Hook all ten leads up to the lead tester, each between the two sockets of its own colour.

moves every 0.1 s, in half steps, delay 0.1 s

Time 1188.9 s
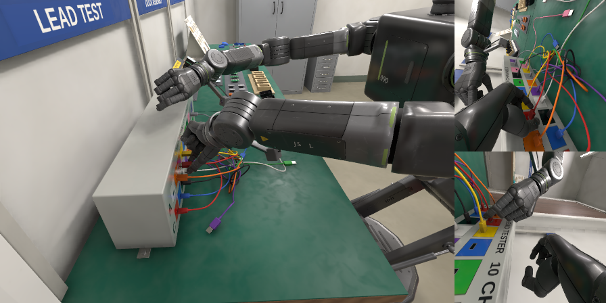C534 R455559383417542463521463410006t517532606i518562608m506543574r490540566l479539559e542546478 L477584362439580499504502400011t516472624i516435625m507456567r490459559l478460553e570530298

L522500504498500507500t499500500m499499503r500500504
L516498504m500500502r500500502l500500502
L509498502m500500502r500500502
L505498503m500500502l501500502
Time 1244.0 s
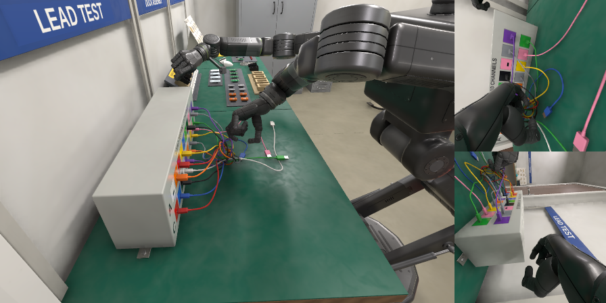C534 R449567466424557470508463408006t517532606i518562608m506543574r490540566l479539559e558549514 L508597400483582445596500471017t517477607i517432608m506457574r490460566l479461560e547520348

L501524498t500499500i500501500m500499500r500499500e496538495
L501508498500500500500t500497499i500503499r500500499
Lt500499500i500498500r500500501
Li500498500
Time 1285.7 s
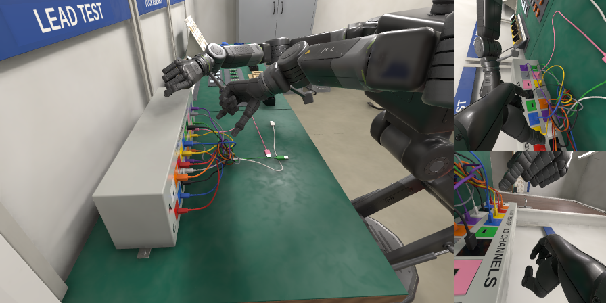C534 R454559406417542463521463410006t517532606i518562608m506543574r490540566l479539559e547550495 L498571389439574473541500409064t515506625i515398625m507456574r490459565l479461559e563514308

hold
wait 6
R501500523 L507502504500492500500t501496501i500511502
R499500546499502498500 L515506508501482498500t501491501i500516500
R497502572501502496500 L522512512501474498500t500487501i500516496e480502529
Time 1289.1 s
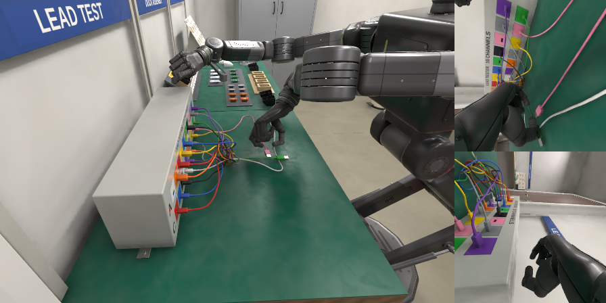C534 R451562442419547466517463409006t517532606i518562608m506543574r490540566l479539559e556552510 L529602403505582443600500509014t517474606i517432608m507456575r490460566l478461560e546533359

L501498498
hold
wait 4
R503496495 L501498496
hold
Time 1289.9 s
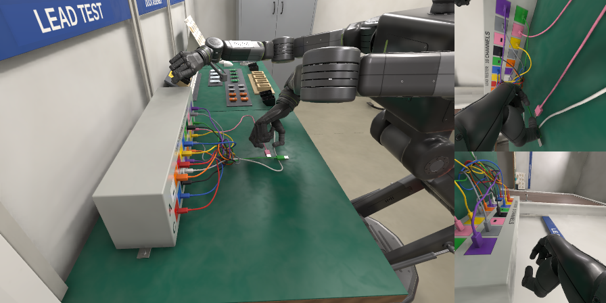C534 R452562442419547466517463409006t517532606i518562608m506543574r490540566l479539559e556552510 L529602403505582443600500509014t517474606i517432608m507456575r490460566l478461560e546533359

hold
hold
L502506499
L502514499500502500500
L501518498
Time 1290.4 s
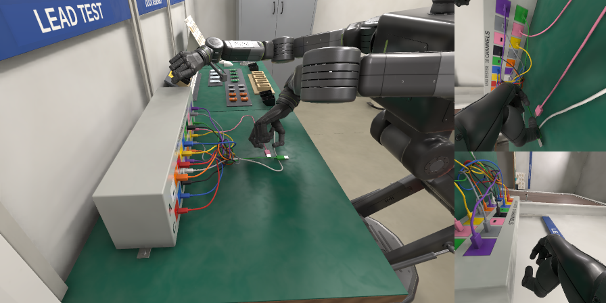C534 R452562441419547466517463409006t517532606i518562608m506543574r490540566l479539559e555552510 L529603403505582443600500509014t517474606i517432608m507456575r490460566l478461560e546533359

L499518498
L499516498
L502512499e499518498
L504508499
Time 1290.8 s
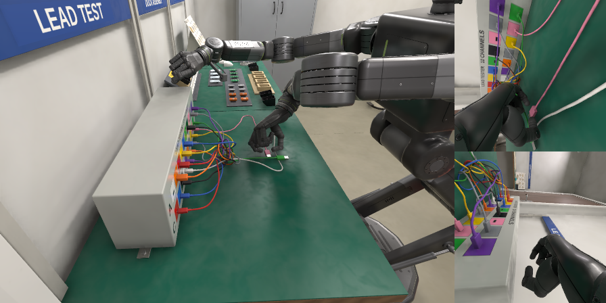C534 R452562441419547466517463409006t517532606i518562608m506543574r490540566l479539559e555552510 L529607403505582443600500508014t517474606i517432608m507456575r490460566l478461560e546536359

L503506497
R501496498 L501504498
hold
hold
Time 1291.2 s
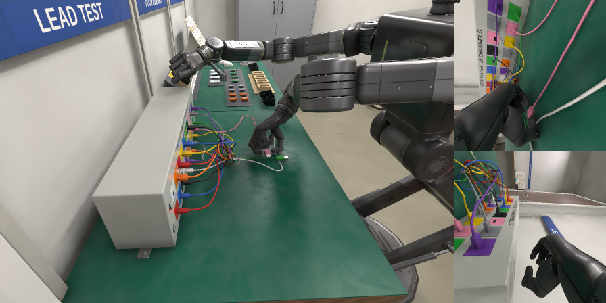C534 R452561441419547466517463409006t517532606i518562608m506543574r490540566l479539559e555552510 L529608403504582443600500508014t517474606i517432607m507456575r490460566l478461560e546538359

hold
Lt500497501i500502501
Lt501495500i501504500
hold
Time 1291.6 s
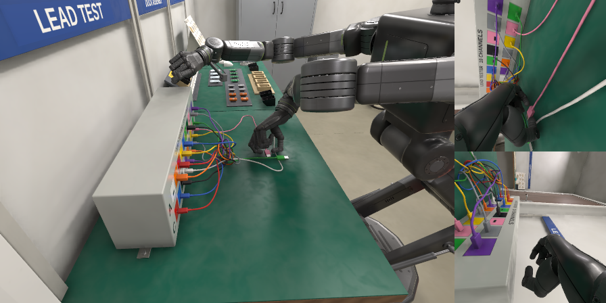C534 R452562441419547466517463409006t517532606i518562608m506543574r490540566l479539559e555552510 L529608403504582443600500508013t517473606i517433607m507456575r490460566l478461560e546538359

Li501505500
hold
Li500504501
Lt500498501i500504501
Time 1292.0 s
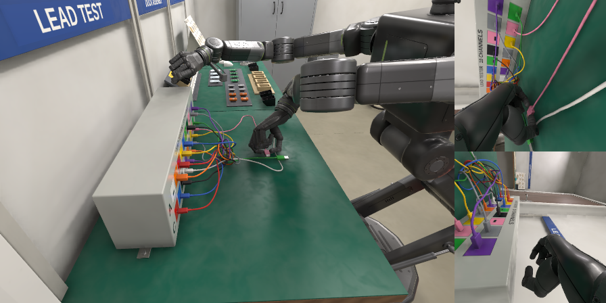C534 R451562441419547466517463409006t517532606i518562608m506543574r490540566l479539559e555552510 L528608403504582443600500508008t517469606i518436607m507456575r490460566l478461560e546538359

Li500504501
Lt500497500i500505500
Lt501497500i501505500
Lt501500499i501502499m499500499l501500499
Lt501497498i501505498m500500497r500499498l501500498
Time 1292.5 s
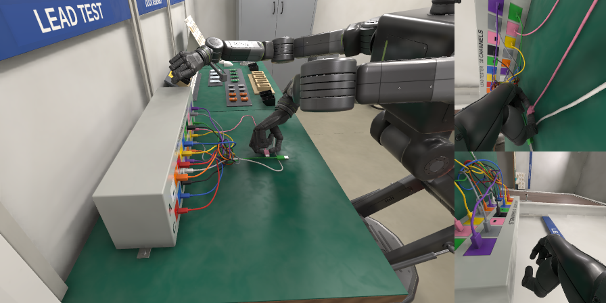C534 R451562441419547466517463409006t517532606i518562608m506543574r490540566l479539559e555552510 L528607403504582443600500508004t517467607i518439608m507456575r490460566l478461560e546538359

Lt501493496i501508496r500500497l501500497
Lt501492496m500500497r500500497
Lt501492497i501509497m500500497r500500497l501500497
Lm500500497r500500497
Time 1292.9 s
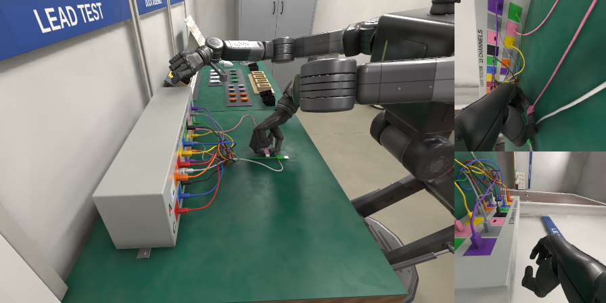C534 R451562441419547466517463409006t517532606i518562608m506543574r490540566l479539559e555552510 L528608403504582443600500508004t517467606i518439607m506456571r490460563l479461557e546538359

Li502509496m500500497r500500497l500500498
Lt501492496m500500497r500500497l500500498
hold
Lm500500497r500499497l500499498
hold
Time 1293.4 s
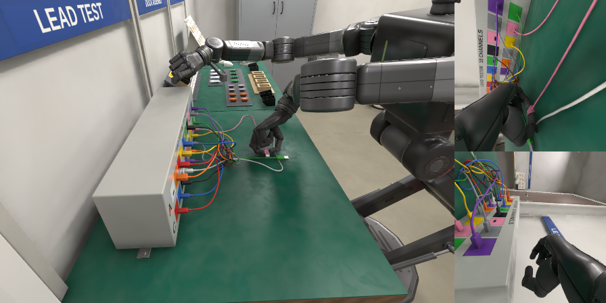C534 R452562441419547466517463409006t517532606i518562608m506543574r490540566l479539559e555552510 L528608403504582443600500508004t518466606i519439607m507456566r490460559l479460553e546538359

Lm500500497l500499498
hold
L506498498m500499498r500499499l500499499
L506494498
L504488499
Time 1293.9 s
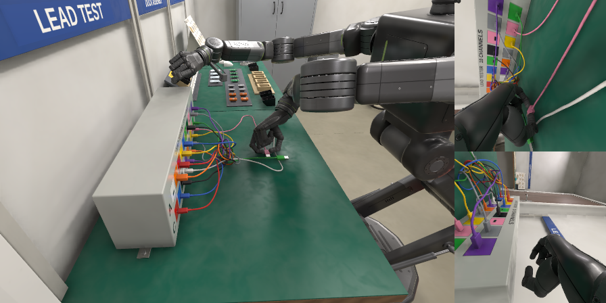C534 R451562441419547466517463409006t517532606i518562608m506543574r490540566l479539559e555552510 L529607403505582443600500508004t518466606i519439607m507456563r490459557l478459551e546538359

L501484498t500495498i500507497r499499499
L501482498t500497499i500504498e500484500
L501484498r500498500e501478502
L502488499m500500501r500499500
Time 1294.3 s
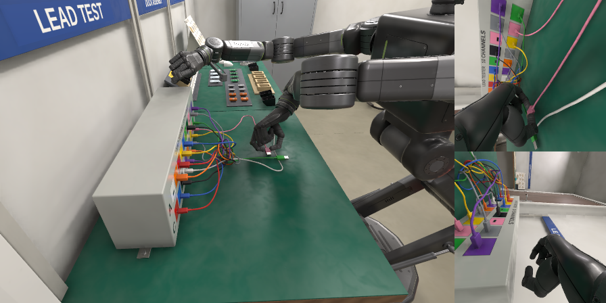C534 R451561441419547466517463409006t517532606i518562608m506543574r490540566l479539559e555552510 L529605403504582443600500508004t517467606i518440607m507455562r490458556l478458551e546536359

hold
hold
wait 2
L504498499500510500500
L504498501500518500500
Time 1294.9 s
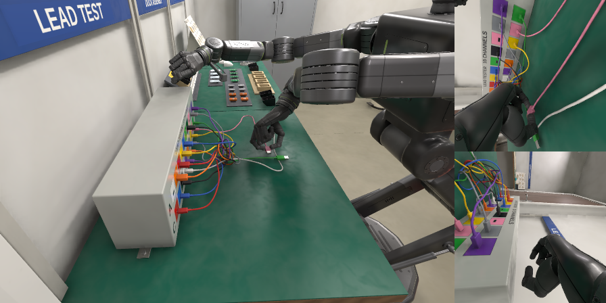C534 R451562441419547466517463409006t517532606i518562608m506543574r490540566l479539559e555552510 L529604403505582443600500508004t517467606i518440607m506455563r490457556l478458551e546534359

L505498503500526500500
L505498503500528500500
L507498502502530499500
L507496502502530499500
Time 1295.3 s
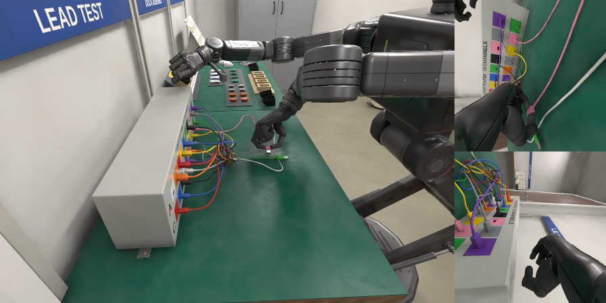C534 R451562441419547466517463409006t517532606i518562608m506543574r490540566l479539559e555552510 L529604404496582442600500492004t517467606i518440607m506455563r490457556l478458551e546532357

L507496504500530500500e500480487
L506498505500528500500
L506498505500528500500
L505498503500530500500
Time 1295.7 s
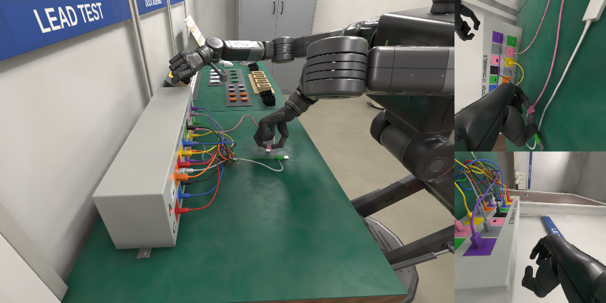C534 R451562441419547466517463409006t517532606i518562608m506543574r490540566l479539559e555552510 L530604405484582445596500472004t517467606i518440607m506455563r490457556l478458551e546529354

L507498502502530499500
L507498502502530499500
L505496503500528500500e502500472
L505496503500530500500e502512466
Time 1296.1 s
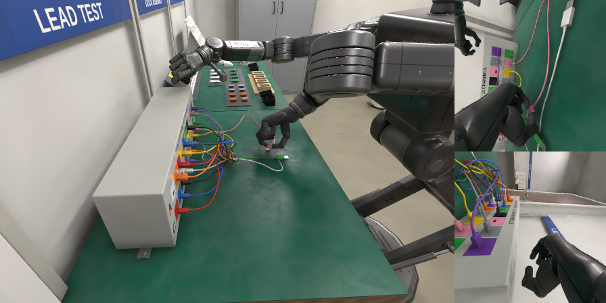C534 R451562441419547466517463409006t517532606i518562608m506543574r490540566l479539559e555552510 L530604406474582450588500453004t517467606i518440607m506455563r490457556l478458551e546527350

L503498503500530500500e503522461
L503500503502530499500e505526455
L501498502502528501500
L501498502501528502500
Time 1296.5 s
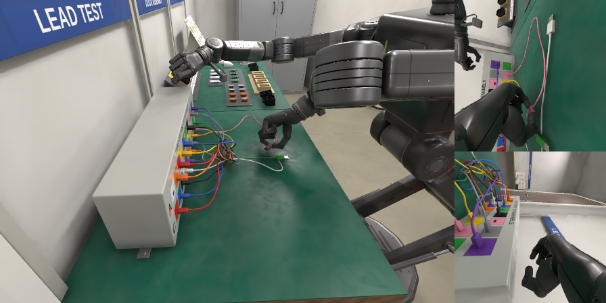C534 R451562441419547466517463409006t517532606i518562608m506543574r490540566l479539559e555552510 L530604407464582456577499436004t517467606i518440607m506455563r490457556l478458551e547530343

L499500502500530500500
L499500502500530500500
L498500501502530499500
L498498501502528499500
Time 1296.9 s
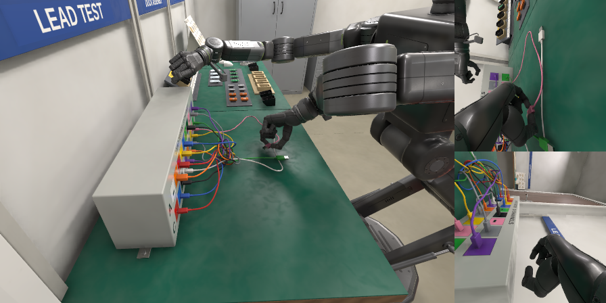C534 R451562441419547466517463409006t517532606i518562608m506543574r490540566l479539559e555552510 L529604408455582464562500422004t517467606i518440607m506455563r490457556l478458551e548529337

L499498502500528500500
L499500504500530500500
L499500502500530500500e509484474
L498498501502530499500
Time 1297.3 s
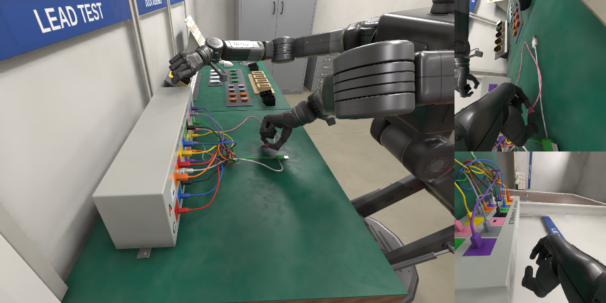C534 R451562441419547466517463409006t517532606i518562608m506543574r490540566l479539559e555552510 L528604409449582474545500411004t517467606i518440607m506455563r490457556l478458551e550527331

L498498501502528499500
L497498503500524500500
L496500501500508500500
L496502501500490500500
